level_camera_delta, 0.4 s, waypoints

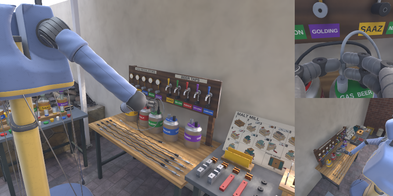R 72 571 1606, 77 28 57, 58 6 -81, 4, tips 0 -18 161, 15 6 161, -15 12 159. Base. Camera 845, 1 31 95, 100 -2 0

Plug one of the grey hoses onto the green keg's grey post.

R499506499500500500496t500526481i500480486m500480489 B500500500
